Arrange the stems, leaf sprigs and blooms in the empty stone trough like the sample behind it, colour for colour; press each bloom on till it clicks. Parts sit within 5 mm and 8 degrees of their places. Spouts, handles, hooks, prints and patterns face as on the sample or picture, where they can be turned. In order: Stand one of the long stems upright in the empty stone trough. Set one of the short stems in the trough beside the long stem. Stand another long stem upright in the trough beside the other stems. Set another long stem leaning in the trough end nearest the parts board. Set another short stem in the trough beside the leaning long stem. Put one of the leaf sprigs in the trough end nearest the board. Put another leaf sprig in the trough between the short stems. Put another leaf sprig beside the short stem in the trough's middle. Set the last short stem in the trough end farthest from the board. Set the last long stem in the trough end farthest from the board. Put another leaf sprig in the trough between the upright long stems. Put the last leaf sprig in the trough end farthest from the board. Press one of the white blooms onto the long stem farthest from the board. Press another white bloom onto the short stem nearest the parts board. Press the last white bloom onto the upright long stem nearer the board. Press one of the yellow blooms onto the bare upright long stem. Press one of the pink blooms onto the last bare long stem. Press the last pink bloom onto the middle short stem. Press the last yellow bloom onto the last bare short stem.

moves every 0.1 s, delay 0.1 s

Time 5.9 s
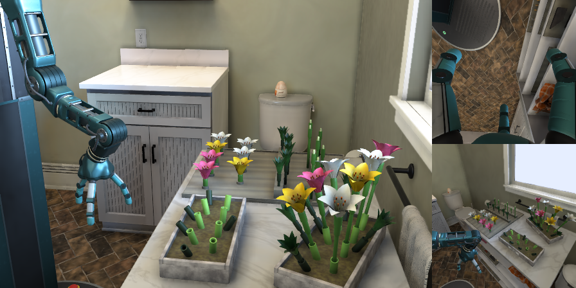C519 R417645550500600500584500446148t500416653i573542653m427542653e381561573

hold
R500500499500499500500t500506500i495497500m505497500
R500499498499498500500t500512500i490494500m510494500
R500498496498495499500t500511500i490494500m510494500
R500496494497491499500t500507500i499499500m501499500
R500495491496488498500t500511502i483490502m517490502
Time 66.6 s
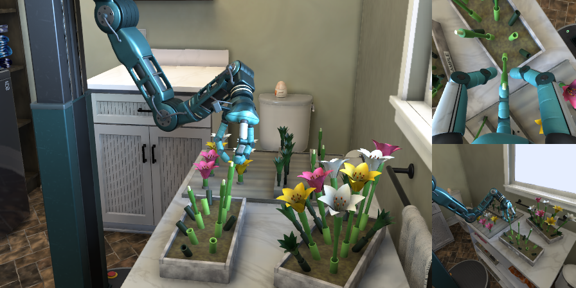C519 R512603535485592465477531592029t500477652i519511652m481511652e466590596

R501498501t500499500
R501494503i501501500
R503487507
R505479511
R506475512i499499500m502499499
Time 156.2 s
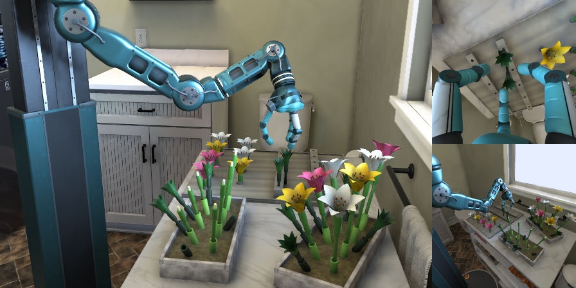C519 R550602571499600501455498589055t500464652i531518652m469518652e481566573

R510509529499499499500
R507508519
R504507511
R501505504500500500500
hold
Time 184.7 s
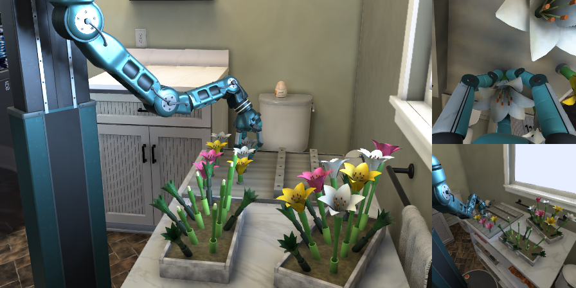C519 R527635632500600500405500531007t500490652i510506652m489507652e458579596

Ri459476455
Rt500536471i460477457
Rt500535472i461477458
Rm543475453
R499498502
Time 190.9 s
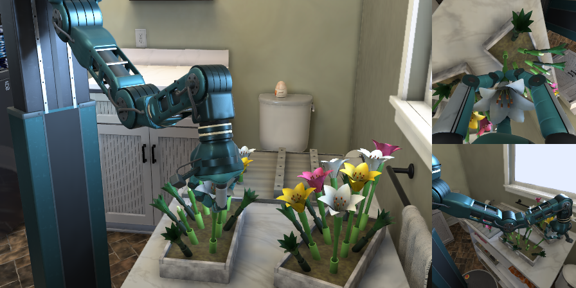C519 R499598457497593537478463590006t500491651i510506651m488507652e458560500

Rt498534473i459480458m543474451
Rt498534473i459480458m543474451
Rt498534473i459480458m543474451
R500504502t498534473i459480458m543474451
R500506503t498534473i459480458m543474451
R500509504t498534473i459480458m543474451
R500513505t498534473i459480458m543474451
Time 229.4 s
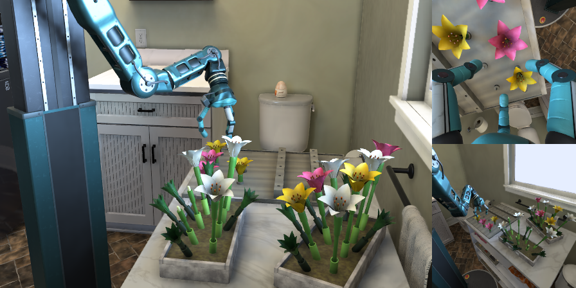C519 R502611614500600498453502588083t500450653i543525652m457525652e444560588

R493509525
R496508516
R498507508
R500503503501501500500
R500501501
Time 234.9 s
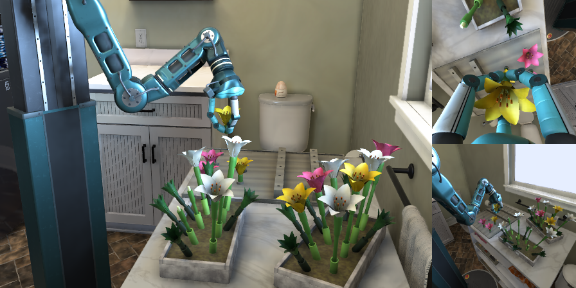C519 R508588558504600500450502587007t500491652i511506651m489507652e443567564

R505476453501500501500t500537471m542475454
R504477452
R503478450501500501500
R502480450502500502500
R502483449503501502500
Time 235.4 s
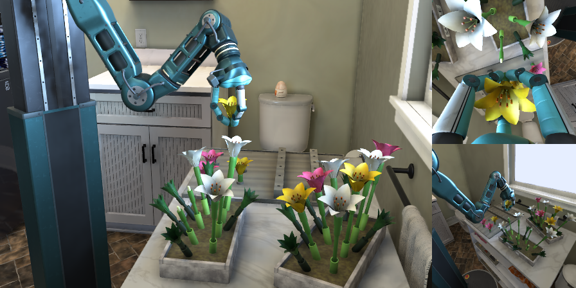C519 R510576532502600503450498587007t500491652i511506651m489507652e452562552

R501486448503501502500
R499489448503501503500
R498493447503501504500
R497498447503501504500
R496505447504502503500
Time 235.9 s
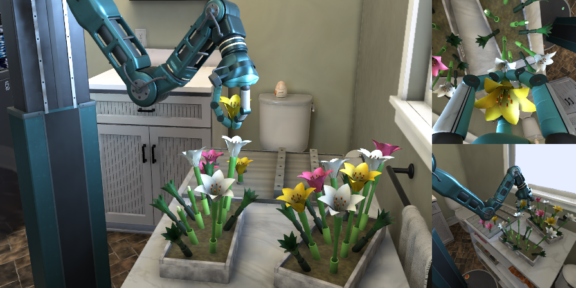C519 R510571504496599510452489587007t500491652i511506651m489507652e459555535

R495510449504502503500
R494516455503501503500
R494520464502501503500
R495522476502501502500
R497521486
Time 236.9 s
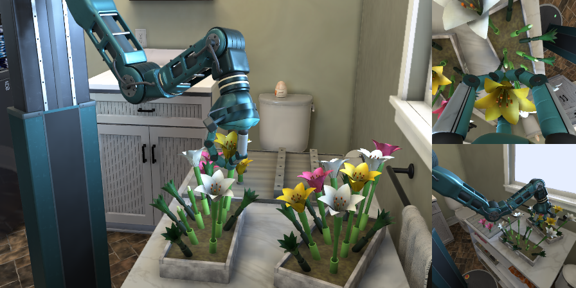C519 R506585481490598517455480587007t500491652i511506651m489507652e456551523

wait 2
R498503501499501499500
R497507502499501498500t499536471i459477457m542475453
R497512503499501497500
R497516503499501497500
R497515503499501498500
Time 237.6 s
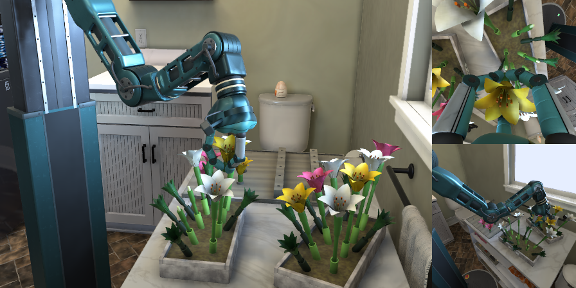C519 R505589482493599516456483588007t500491652i511506651m489507652e453555526

R498511502
R499508501
R499507501
R499507501
R500506501
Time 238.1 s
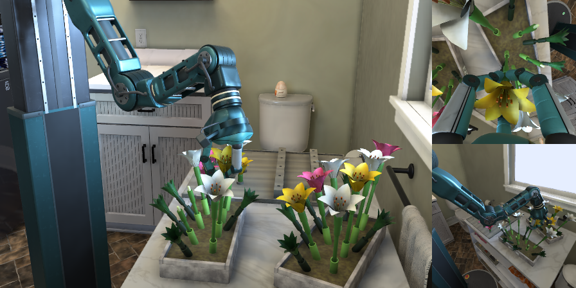C519 R505594482495599515456484588007t500491652i511506651m489507652e451557528

R500503501
hold
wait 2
R500503500
R499506501
R499509502
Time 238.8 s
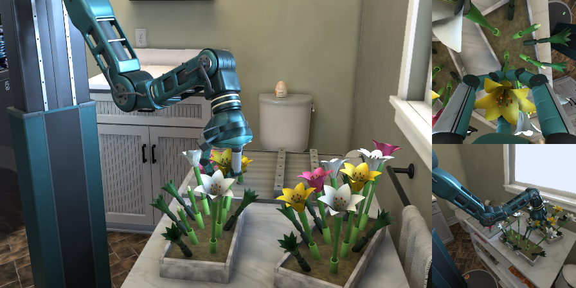C519 R505596483495599515456484588006t500491652i511506651m489507651e450557528

R499513503
R498515503
R498517504t500537470m542476456
R498518504
R498518504
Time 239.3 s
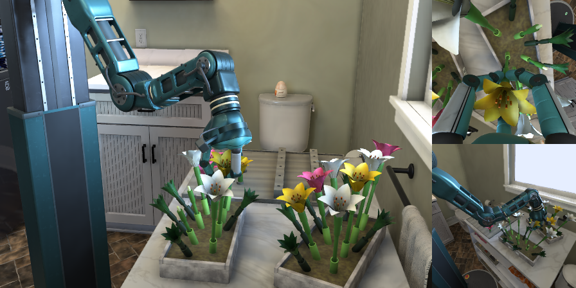C519 R505596483496599514456486589006t500492651i510506650m488507651e450557528

hold
hold
R498512504
R498507503t500529480i466481471m535480470
R499503501t500511494i487492492m514492492
R500500501t500499500i499500500m501500500
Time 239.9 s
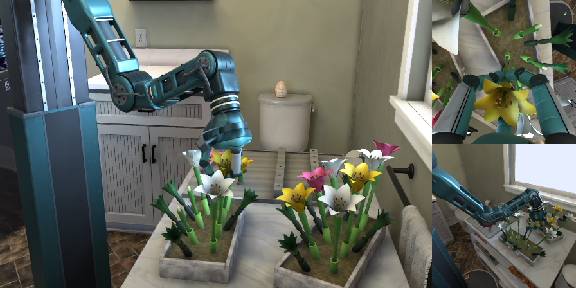C519 R504596483495599515456485588007t500491651i511506651m488507651e450557528

R500500501i501500500m499500500
R500500501t500499499
Rt500499499i501500499m499501499
R500500500t500493500i504502500m496502500
Rt500485500i511506500m489506500
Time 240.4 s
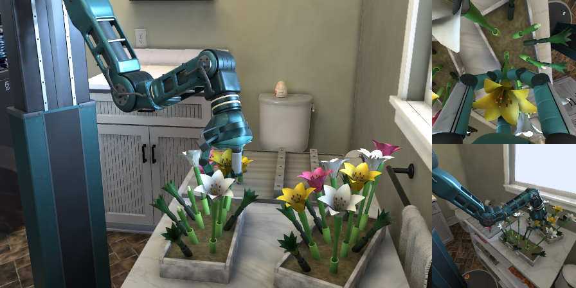C519 R504596483495599515456484588013t500488651i513508651m485508652e450557528

Rt500481501i516509501m485509501
Rt500482501i517510501m484509501
R500499500t500483501i516509501m485509501
Rt500483500i516509500m485509500
Rt500487500
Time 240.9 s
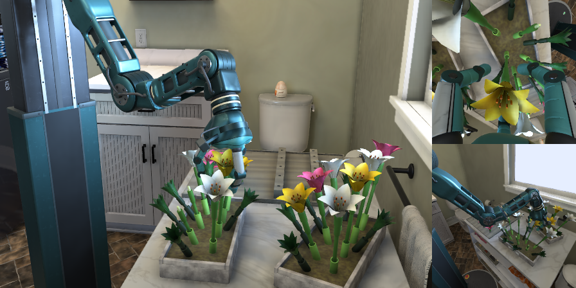C519 R504596483495599515456484588064t500460653i535520653m465520653e450557528

Ri506503500
Rm498501500
R500496499
R500491498
R502483497
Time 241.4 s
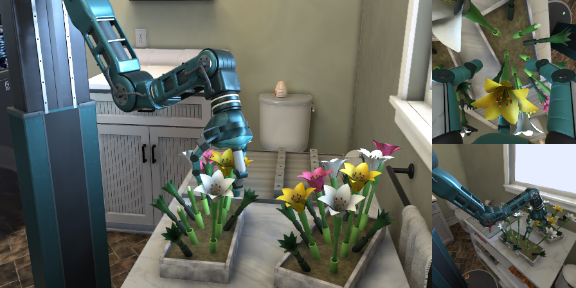C519 R504594483495599515456484588083t500450653i543525652m457525653e451557528

R503476495
R503471494
R503469494
R502470495
R502472497
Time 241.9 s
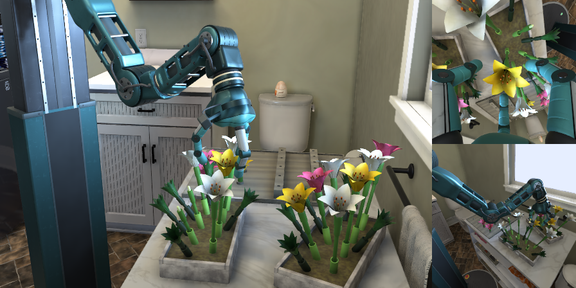C519 R506581480495599515456484588083t500450653i543525652m457525653e456551523

R502476504
R502481514499500499500
R502487529497499498500
R502492542496498498500
R502496550495498498500
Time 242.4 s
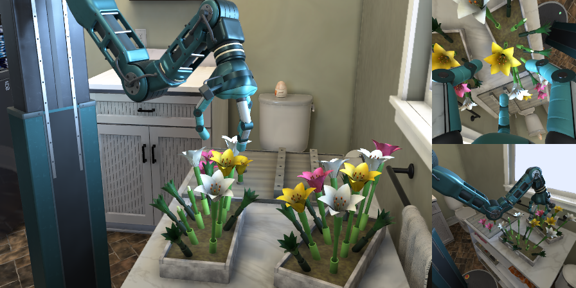C519 R507570488497599512455488588083t500450653i543525652m457525653e458552528

R501499553495498497500
R500503554495498497500
R499506554496498497500
R498508553496498498500
R498510553496498498500
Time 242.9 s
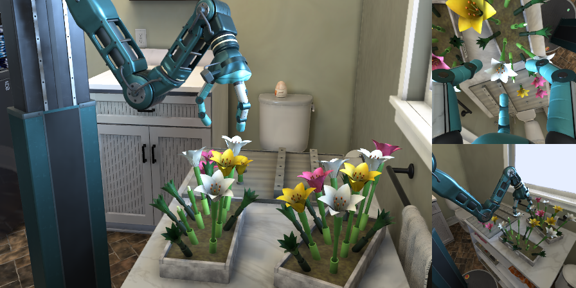C519 R507571516503600502451499587083t500450653i543525652m457525653e453561546

R497512553496498498500
R496514552496499498500
R495516551497499499500
R494519550498498499500
R493521549498498499500
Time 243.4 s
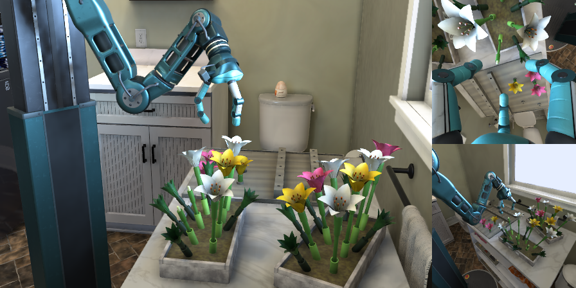C519 R505578544506600494449508586083t500450653i543525652m457525653e443567561

R493522549498499499500
R493523548498500500500
R492524548499500500500
R492525547499499500500
R492526546
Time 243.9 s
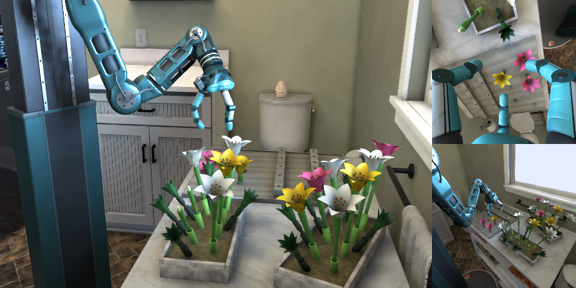C519 R501591570508599490448512585083t500450653i543525652m457525653e434569569

R492528544
R492529543500500500500
R493529539499500500500
R494527534
R496525526
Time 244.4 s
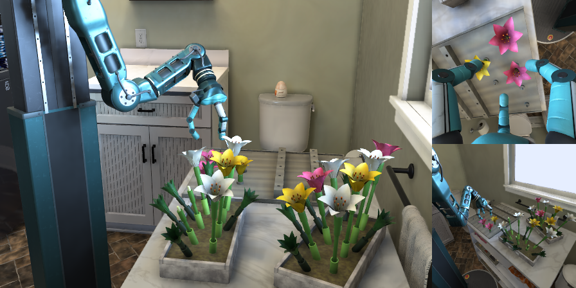C519 R497606592508599488448514584083t500450653i543525652m457525653e433568576

R497522518
R498516510
R499510505
R500505501
R500502500
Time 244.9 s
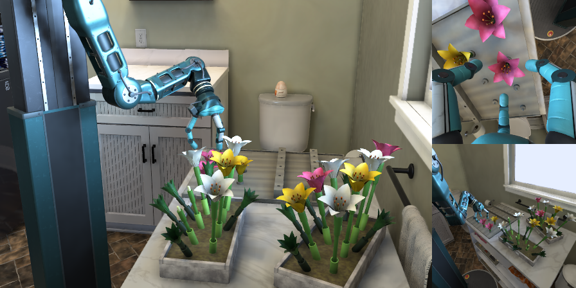C519 R495615600508599488448514584083t500450653i543525652m457525653e433568577

hold
hold
R500503500
R500509500
R500517499
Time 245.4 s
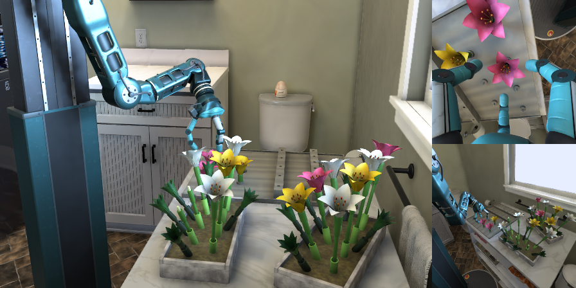C519 R495617600508599489448514584083t500450653i543525652m457525653e433568577

R500523499
R500527500
R500528500t500503500i498499500m502499500
R500525500t500509500i493496500m507496500
R500521500t500512500i490494500m510494500
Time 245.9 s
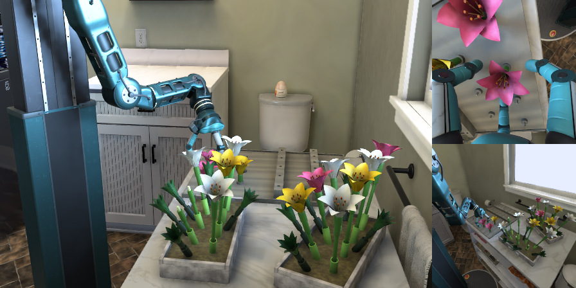C519 R495631599507599488448514584077t500454653i541523653m459524653e433568577

R500515500t500512500i490494500m511494500
R500509500t500513500i489494500m511494500
R500503500500499501500t500513500i489494500m511494500
R500501500501500501500t500513500i489494500m511494500
R500500500503500502500t500513500i489494500m511493500
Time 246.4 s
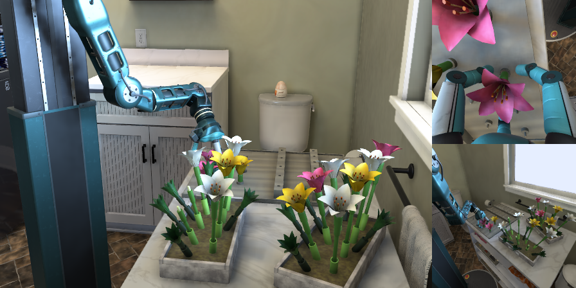C519 R496635599507599489447513584038t500475653i524514653m476514653e434568578

R500500499505500503500t500506500i490494500m510494500
R501499499505500503500t500505499i495497499m506497499
R501499499506500503500
R500500499505500503500t500508497i493496496m508495496
R500500499504500502500t500501500i499499500m501499500
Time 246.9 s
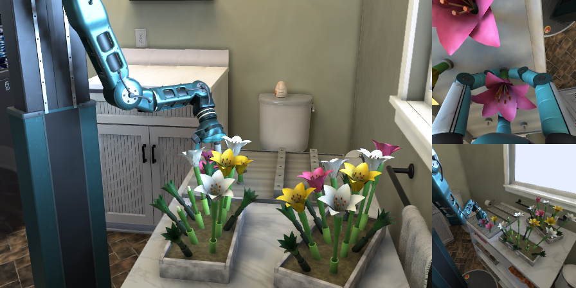C519 R496635599501600498447502585015t500485652i515508651m486508652e434568575

R500500500502500501500t500504498i494497497m506496497
Rt500509496i488493494m513493493
Rt500512493i485491491m516491490
Rt500514492i483490489m518489488
Rt500525483i470483475m530482474
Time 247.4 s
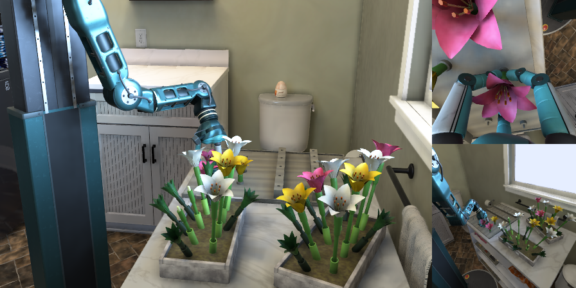C519 R496635599500600500447500585009t500488650i512507650m489506651e434568575

Rt500533475i462478462m538478460
Ri462478462m538478460
Rt500530477i465479465m536479463
Rt500525483i470482474m531482472
Rt500522486i473484478m528484477
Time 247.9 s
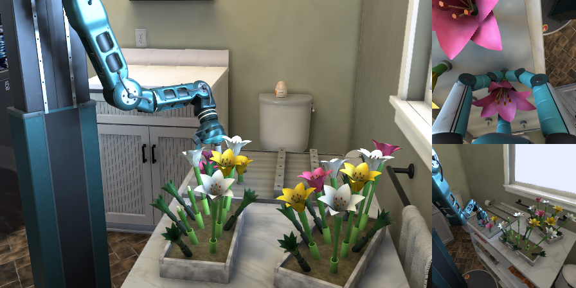C519 R496635599500600500447500585006t500489649i510506649m490506650e434568575

R500499501t500527481i468481470m533481469
R500495500t500530478i465479465m536479463
R500489500t500531476i463479462m538478460
R500481500
R501476497499500501500t500527481i468481470m534480468
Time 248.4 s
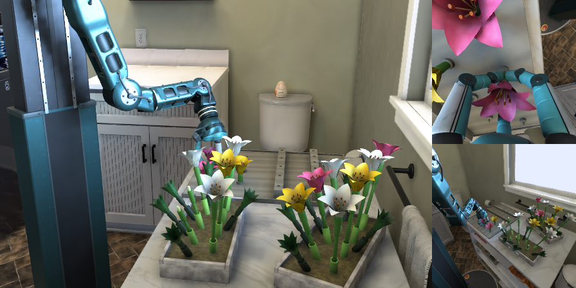C519 R496631599500600500447500585005t500490649i510506649m490506650e433568575

R505473487498500502500t500522486i473484478m528483476
R509471477496500502500t500521486i473484478
R512470468494500503500i473484478
R514469462493500504500t500525483i470482473m532481471
R516469458492500504500i470482474m531481472
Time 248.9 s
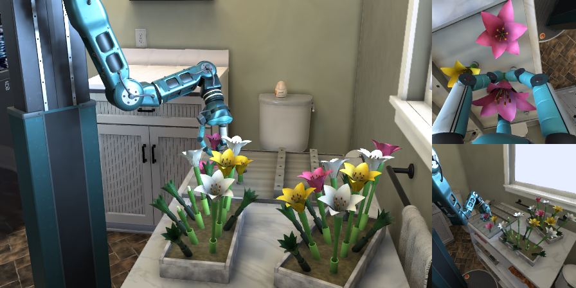C519 R500615586496600492447504584006t500489649i510506649m490506650e437568573

R516470457491500504500i470482473m532481471
R515471457490500504500t500528480i467480468m535479466
R516470458490500504500t500531476i464479463m538478460
R516470458491500504500
R515470459492500504500t500529478i466480466m536479464
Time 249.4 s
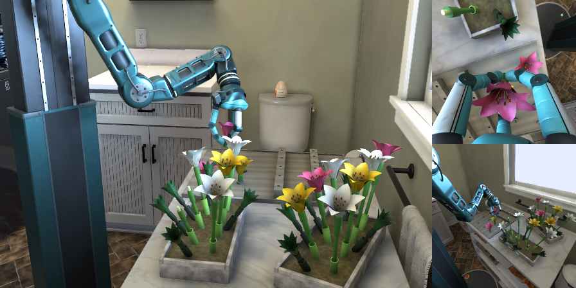C519 R509599562488596476446514583005t500490649i510506649m490506650e446565570

R514473461492500504500t500526482i469481472m533480469
R512477465493500503500t500523485i472483477m529482474
R509483471494499502500m530482474
R507489476495499501500t500521487i475485480m530482475
R504496483497500501500i476486481m531481474
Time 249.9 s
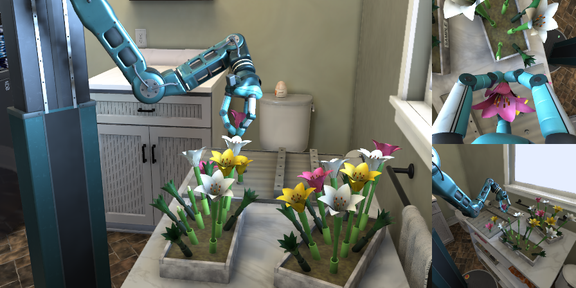C519 R515588545483592466445520581005t500490649i508505648m489507650e454561567

R502501490m531481474
Rt500521486m531481473
R500501499
Rm531480473
Rm531480472
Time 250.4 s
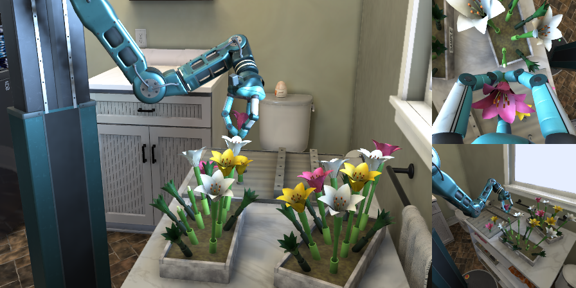C519 R515588542483592465445521581007t500489650i509505649m488507651e454561566

Rm532480472
R499501499501500499500m532480472
R498504498501501497500m532480472
R497508496503502495500m532479472
R495511494504502494500i475486480m532479471
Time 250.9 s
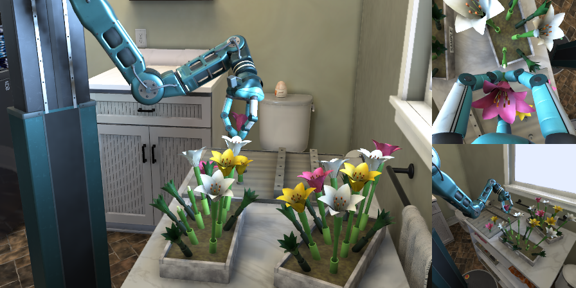C519 R515590541486593467447521582008t500488650i509505649m488507651e452562565

R495513493503501495500t499523485i475486480m532479471
R496512494501501497500t499523485i475486480m532479471
R498510496t499523485i475486480m532479471
R499508497500500499500t499523485i475486480m531479471
R499507497t499523485i475486480m531479471
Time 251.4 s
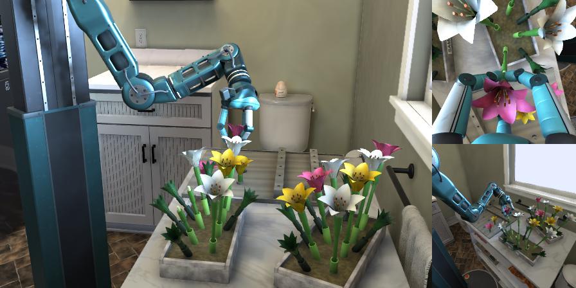C519 R513596538491595470449522583008t500488650i509505649m488507651e447565563

R498506498t499523485i475486480m531479471
R499504499t499523485i475487480m531479471
Rt499523486m531479472
Rt499526482i471484475m534477466
Rt499529479i468482471m537475461
R500502499t499532475i465481465m540474455
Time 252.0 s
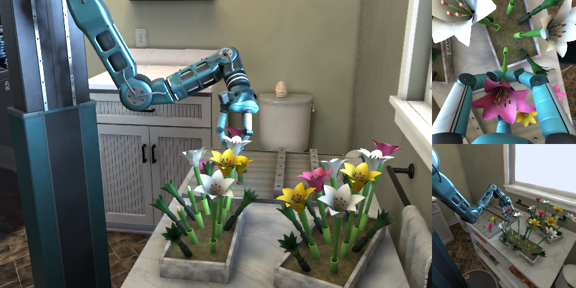C519 R513597538491595469449522583008t500488650i509505649m488507650e446565563

R499504498t499532475i465481466m540474455
R498507498t499532475i465481466m540474456
R497510497t499532475i465481466m539474456
R497513496t499532476i465481467m539474457
R498514495t499532476i465481467m539474457
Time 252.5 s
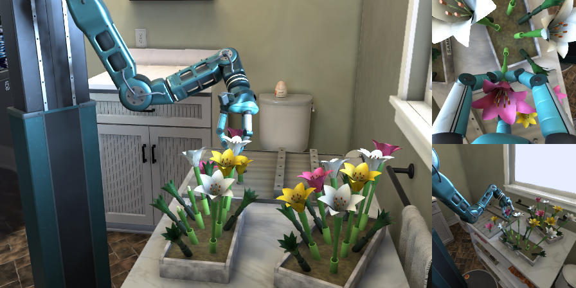C519 R513598538492595469449523583007t500489650i509505649m488507650e446566562

R497516494t500532475i464479462m540477459
R496517494
Rt500531476i465480464m540477460
hold
hold
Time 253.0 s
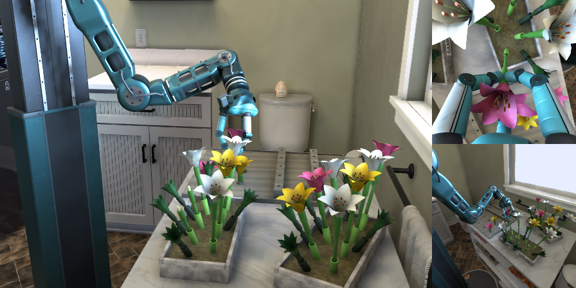C519 R512599537492595468449523583006t500490649i509505648m488507649e445566562

hold
R498509497
R499504499t500524483i471484475m533481473
R501501500t500509495i489494493m513493493
R501498501t500499500i500500501m501500500
R500497502t500499500i501500500m499500500
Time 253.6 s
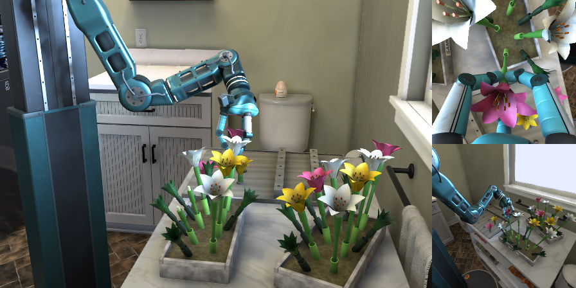C519 R513598537491595469449522583009t500488650i510506649m487508650e446566562

Rt500499500
R500498502t500499499i501500499m499500499
Rt500494500i505503500m496502500
Rt500484501i514508502m488507501
Rt500479502i520511503m482510502
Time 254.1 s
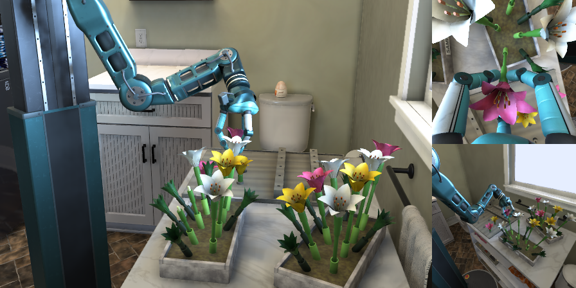C519 R513597538491595470449522583024t500479650i516509649m481511650e446566563

R500500499t500479502i520511503m482511502
Rt500482501i518510502m483510501
Rt500486501i514508501m488507501
hold
hold
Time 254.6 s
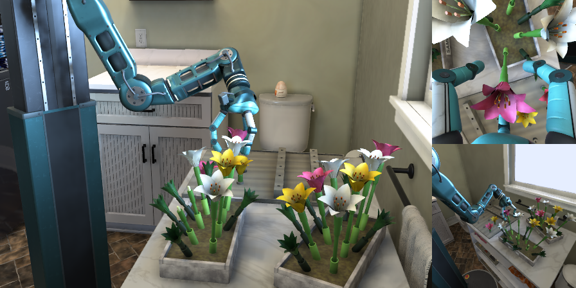C519 R513597538491595470449522583080t500451653i541524653m459524653e446565563

R501495502
R502489504
R504480508
R506471511
R507466513
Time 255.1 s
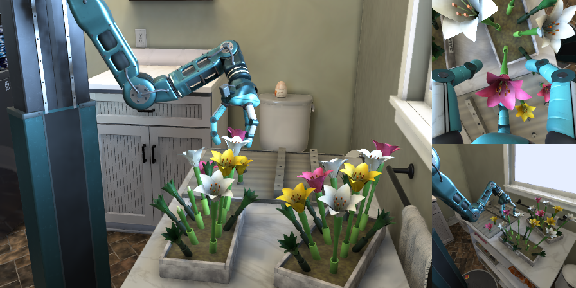C519 R514589541491595470449522583082t500450653i543525653m458524653e450564564

R506466513
R504471513
R502479515501499500500
R497490523502497499500
R490500531503496498500
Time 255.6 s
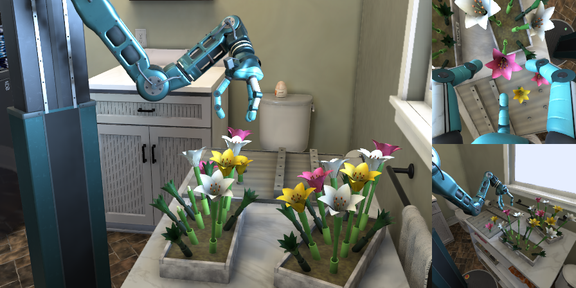C519 R516576550492595471447521582082t500450653i543525653m458524653e456560569

R484510538505495496500
R479519541506494496500
R476528538508495497500
R474534531510496497500
R473540520512497498500
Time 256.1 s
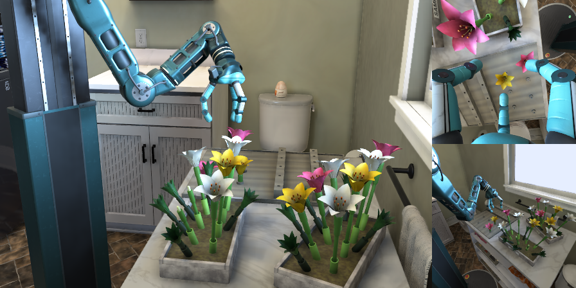C519 R505588570501598482441515580082t500450653i543525653m458524653e441567571

R473544512512498500500
R477543507510499501500
R481540504508499501500
R487534502505500501500
R492527501503500501500
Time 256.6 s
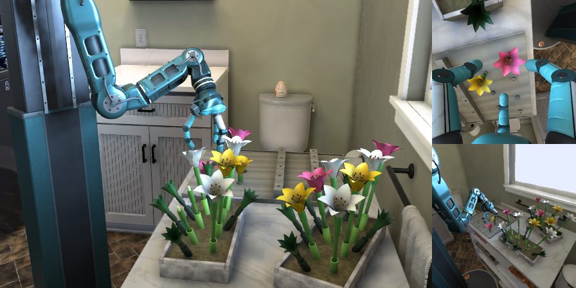C519 R493609574500600498440501580082t500450653i543525653m458524653e424572564

R496518500
R498512500501500500500
hold
hold
hold
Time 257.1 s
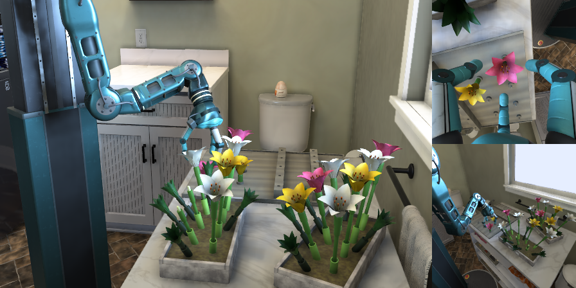C519 R492615574500600500440500580082t500450653i543525653m458524653e422572563

hold
R500504500
R499509500
R498517501
R498523501
R499527500
